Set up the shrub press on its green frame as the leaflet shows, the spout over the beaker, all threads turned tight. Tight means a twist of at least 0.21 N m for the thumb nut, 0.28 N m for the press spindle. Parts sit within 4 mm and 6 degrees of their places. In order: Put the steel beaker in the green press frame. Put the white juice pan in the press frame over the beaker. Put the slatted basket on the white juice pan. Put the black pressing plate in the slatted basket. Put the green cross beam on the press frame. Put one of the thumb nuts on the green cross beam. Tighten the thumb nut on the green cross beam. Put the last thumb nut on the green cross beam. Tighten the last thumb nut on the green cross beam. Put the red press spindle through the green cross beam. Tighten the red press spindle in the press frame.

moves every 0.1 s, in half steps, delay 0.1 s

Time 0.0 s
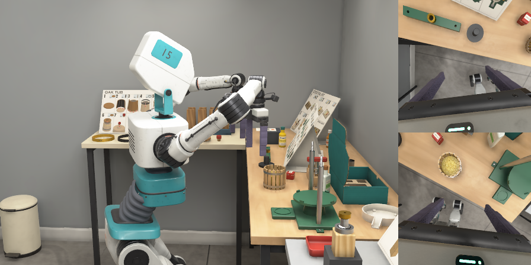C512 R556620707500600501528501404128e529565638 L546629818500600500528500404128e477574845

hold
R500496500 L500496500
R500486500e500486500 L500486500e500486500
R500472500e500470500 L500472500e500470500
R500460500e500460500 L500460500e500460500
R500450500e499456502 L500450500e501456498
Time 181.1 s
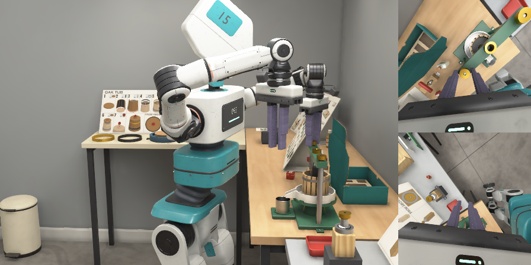C512 R555582573500600500433500574022e484536566 L605605679499600500432500427041e609554752

L504448509500496500500e489470503
L506454522500488500500e485470517
L514462546500474500500e482478541
L522470569500462500500e478484562
L527490582500458500500e476500576
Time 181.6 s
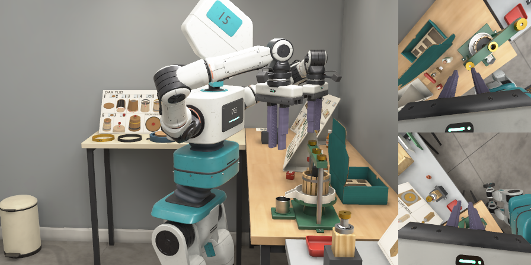C512 R555582573500600500433500574022e484536566 L608594689500600500447500415041e605548761

L527510589500462500500e478518579
L530518594500468500500e475530580
L533520598502472501500e472534579
L532524600502476501500e466538576
L531530598502478499500e464540571
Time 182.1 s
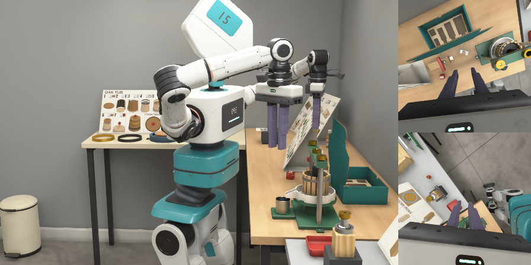C512 R555582573500600500433500574022e484536566 L616598714499600499474499403041e597555783

L532540594502480499500e463544564
L530552587502482501500e460544561
L525570575500486500500
L520582562501488498500
L515590542502492499500
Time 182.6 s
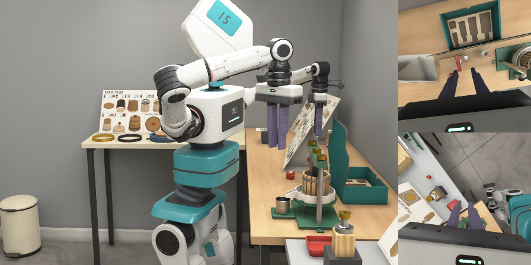C512 R555582573500600500433500574022e484536566 L624615737500600499490499401041e587568799

L509588526502496501500
L504572514500498500500
L501550504
L500524500
L500506500
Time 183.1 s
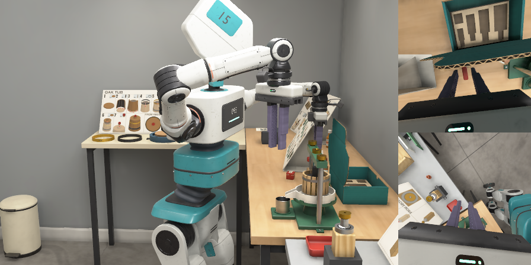C512 R555582573500600500433500574022e484536566 L625631740500600500492500400041e583573802

hold
hold
L502512501
L502524501
L500536500
L500540500
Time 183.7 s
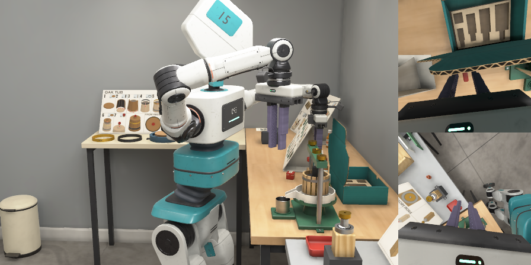C512 R555582573500600500433500574022e484536566 L625635740500600500492500400041e583574802

L500534500
L500522500
L499512502
L500504500
hold
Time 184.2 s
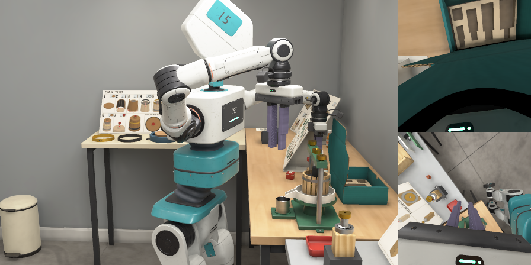C512 R555582573500600500433500574022e484536566 L625641740500600500492500400041e583575803

L500500500500500500460
hold
hold
hold
hold
hold
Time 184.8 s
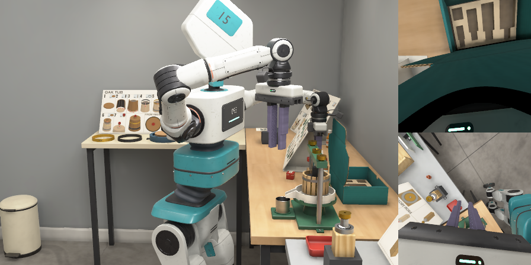C512 R555582573500600500433500574022e484536566 L625642740500600500492500400018e583575803

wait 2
L500480500
L500460500
L501448498
L497446497500496500500
L489446489500482500500
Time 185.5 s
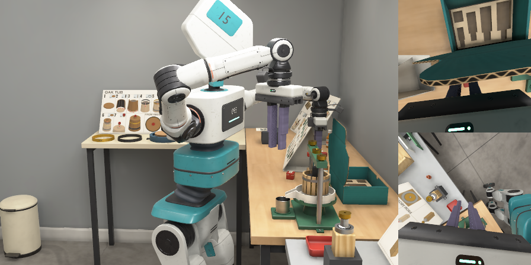C512 R555582573500600500433500574022e484536566 L625633740500600500492500400018e583573802

L475448478500466500500
L464442467500450500500e512476487
L456438458500438500500
L453436454500432500500
L453440454499430502500
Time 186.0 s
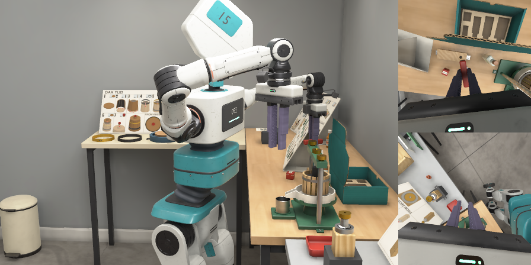C512 R555582573500600500433500574022e484536566 L616617732501600500534500406018e587567798

L457440455499430502500
L457442453499430502500
L460442451498430501500e520456464
L462444452500430500500e517448463
L466444451500430500500e513444460
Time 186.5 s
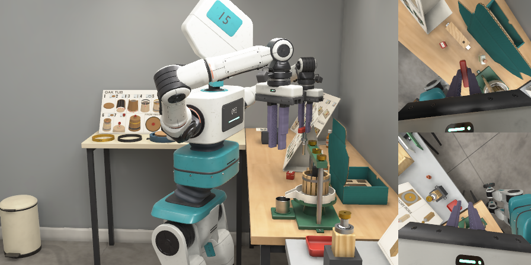C512 R555582573500600500433500574022e484536566 L605601720501600500585500447018e593556789

L468446450498430501500
L473448449498430501500
L477448450500430500500
L482450447500430500500
L486452446498430499500e493444452
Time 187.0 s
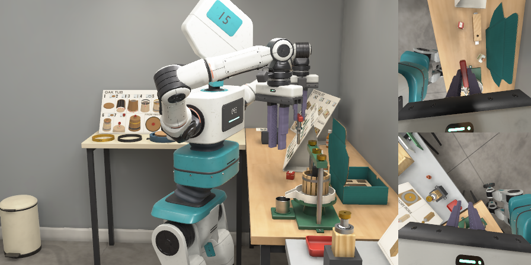C512 R555582573500600500433500574022e484536566 L597587706500600501600500510018e595541776

L492454446498430499500e489444451
L499456444500430500500e490448447
L506460441500430500500e489454443
L509462438498430499500e487458442
L513466437499430498500e485460442
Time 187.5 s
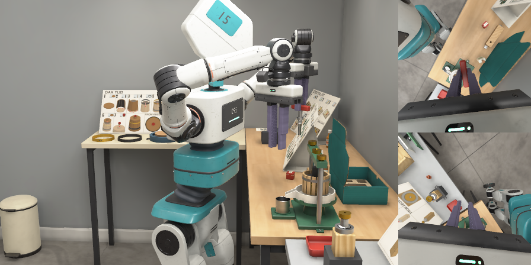C512 R555582573500600500433500574022e484536566 L596575690500600501572500569018e592527761

L515472438501430498500e484462437
L516478434500430500500e483468435
L516482434498430499500
L516488434499432498500
L514494435499432498500
